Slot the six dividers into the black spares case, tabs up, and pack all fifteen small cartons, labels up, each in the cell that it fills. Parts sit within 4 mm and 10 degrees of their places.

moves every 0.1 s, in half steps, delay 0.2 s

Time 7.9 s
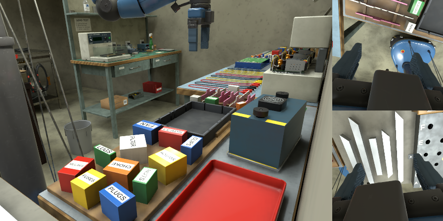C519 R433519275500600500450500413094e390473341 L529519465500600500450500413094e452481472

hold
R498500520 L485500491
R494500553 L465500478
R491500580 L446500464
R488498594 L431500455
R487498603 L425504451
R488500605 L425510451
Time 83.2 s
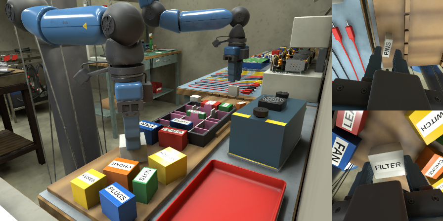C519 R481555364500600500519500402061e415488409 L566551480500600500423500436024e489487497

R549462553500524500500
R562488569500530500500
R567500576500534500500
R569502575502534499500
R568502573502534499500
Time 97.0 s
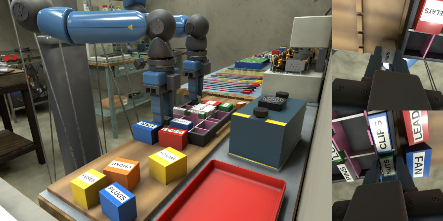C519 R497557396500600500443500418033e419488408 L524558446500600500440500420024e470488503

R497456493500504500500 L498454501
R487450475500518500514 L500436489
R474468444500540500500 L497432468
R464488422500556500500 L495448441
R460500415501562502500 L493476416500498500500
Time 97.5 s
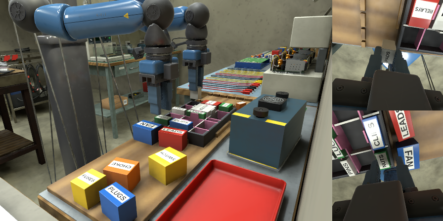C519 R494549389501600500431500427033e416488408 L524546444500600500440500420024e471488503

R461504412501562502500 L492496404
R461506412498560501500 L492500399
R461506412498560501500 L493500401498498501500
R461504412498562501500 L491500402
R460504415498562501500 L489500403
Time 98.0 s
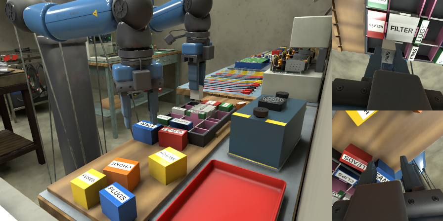C519 R484550368500600501404500471047e415488409 L522543421500600501441501419024e479487490

R460504415498562501500 L491500402500498500500
R461504412498562501500 L492500399
R461506412498562501500 L492500399498498501500
R464504422498554501500 L492504414
R471502436500544500500 L494512435
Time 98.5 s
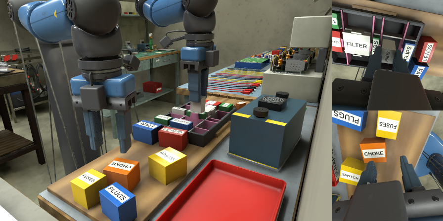C519 R472551341500600500407500536047e421488403 L519544390500600501443500418024e488479463

R480500458500530500500 L496514460
R490498482498514501500 L498506486
hold
hold
R501500502
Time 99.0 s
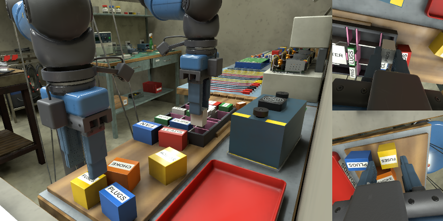C519 R467551331500600500418500557047e423487398 L518546380499600500443500418024e490474454

hold
hold
R502502499
hold
hold
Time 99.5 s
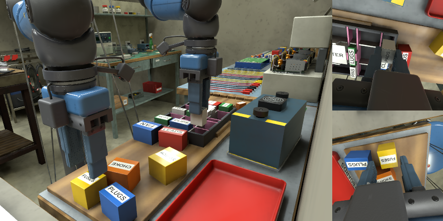C519 R468552332500600500418500557047e423487398 L518546381499600500443500418024e490474454

hold
R498520501 L501504502500498500500
R498540501 L501510502
R498534501 L500518500
R500514500 L500524500
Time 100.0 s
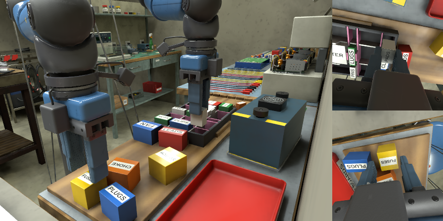C519 R467556332500600500418500557047e423487398 L518547381499600500443500418024e490474454

R500504500 L500528500
L500530500
L500530500
L500528500
L500516500
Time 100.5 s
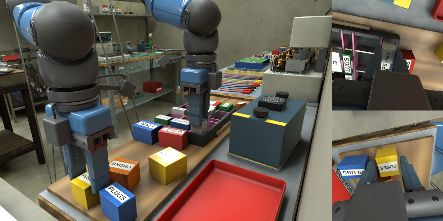C519 R467558332500600500418500557047e423487397 L518554381499600500443500418024e491472452

L500504500
hold
R500500500500500500488
hold
hold
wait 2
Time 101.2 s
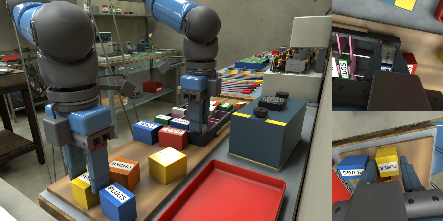C519 R467558332500600500418500557040e423487397 L518557381499600500443500418024e492471451

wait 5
R498496501
hold
hold
hold
L498500501500500500507
hold
hold
hold
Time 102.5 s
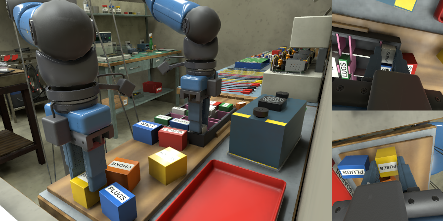C519 R467558332500600500418500557037e423487398 L518557381499600500443500418024e492471451

hold
hold
R501482502 L503484501
R501450502 L504458505500498500500
R504428509500498500500 L516450522500490500492
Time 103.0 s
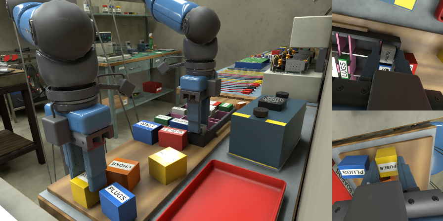C519 R467557332500600500418500557037e423487398 L518556381499600500443500418031e492472452

R510422524500490500500 L536464548500478500500
R524438546500480500500 L553484569500470500500
R540468574501468502500 L562496578500466500500
R551492589501460502500 L564502579502466499500
R553500593500458500500 L563504577502466499500
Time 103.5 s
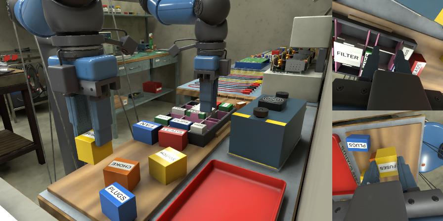C519 R471541339500600499412501548037e422488401 L527548392499600500459499409024e492477461

R551502594502458499500 L561504576500464500500
R551502594502456499500 L561504576500464500500
R551502594502458499500 L561504576502466499500
R551502594502458499500 L562504578502466499500
R553500595502458499500 L562504578500466500500
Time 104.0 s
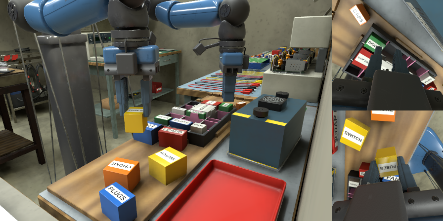C519 R485540365500600499400500509037e418488407 L545549413499600500491499400023e494482474

R553500595502458499500 L561504576500466500500
R553502593502458499500 L561504576501466497500
R553502593502456499500 L561502576501466497500
R553500595500456500500 L561502576502466499500
R553500595499458498500 L563502576500466500500
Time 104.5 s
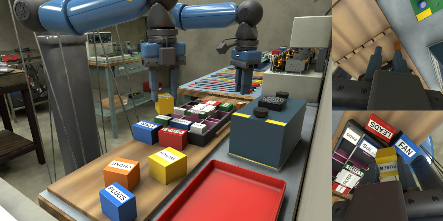C519 R500541391499600500405499469037e421488407 L562551435500600500524500403023e497483481

R553502595502458499500 L556502570500468500500
R553502595502458499500 L544502557502474499500
R553500593502458499500 L528502536502484499500
R553500593502458499500 L511500515
R544508579502464499500 L501498502500498500500
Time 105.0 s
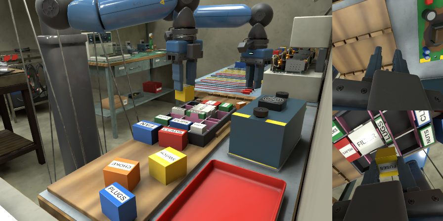C519 R515541419500600499428499431037e436486411 L577551454500600500551500414023e505481486

R531526557502474499500
R517528530502486499500 L500500500
R507514510
R501502502
hold
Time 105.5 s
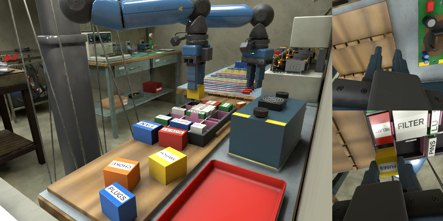C519 R523546432500600500443500418037e445483415 L577551454499600500552500415023e505481486

hold
R498506501
R498512501
R498520501
R498524501
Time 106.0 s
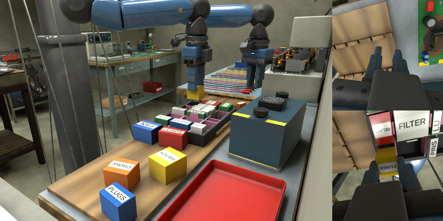C519 R523547433500600500443500418037e445483415 L577551454500600500552500415023e505481486

R500528500
R500530500
R500530500
R500526500
R500516500
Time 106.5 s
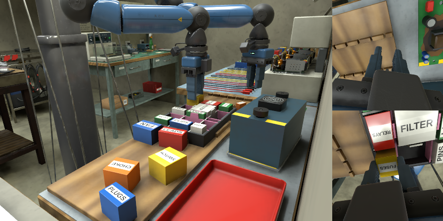C519 R523555433500600500443500418037e446483415 L577551454500600500552500415023e505481486

hold
hold
hold
R498500501500498500508
hold
hold
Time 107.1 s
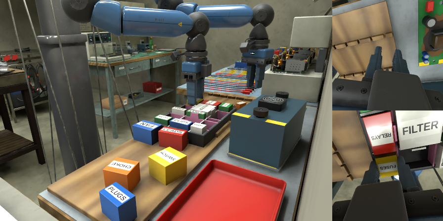C519 R523557433500600500444500417037e446483415 L577551454499600500552500415023e505481486

hold
R498484496
R496454491
R487448471500498500508
R472468438500496500500
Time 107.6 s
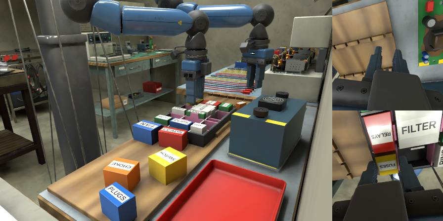C519 R522555432500600500444500417045e445483415 L577551454499600500552500415023e505481486

R457490414498494501500
R453500405498494501500
R454502402500494500500
R455504404500494500500
R455504404498494501500
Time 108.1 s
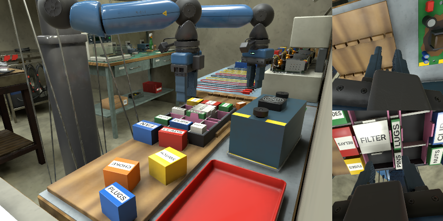C519 R513549412500600500448500415053e434486410 L577551454499600500552500415023e505481486

R456504406498494501500
R455504404498494501500
R455504404498492501500
R455504404500492500500
R457504403500494500500
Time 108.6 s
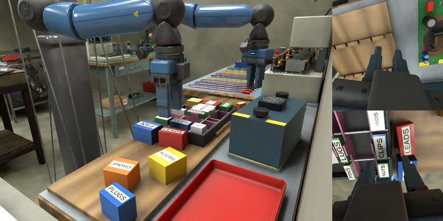C519 R500550386500600500453500412053e424488407 L577551454499600500552500415023e505481486

R455504404498494501500
R455504404498494501500
R457504403498494501500
R457502403498494501500
R460502411498494501500
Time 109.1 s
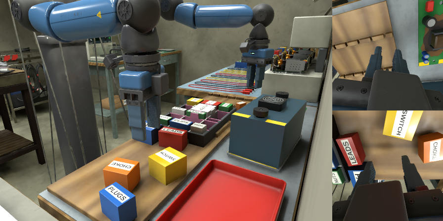C519 R487551357500600501459501409053e422488404 L577551454499600500552500415023e505481486

R466502425498494501500
R479502450
R491500480
R498500496
R500498500
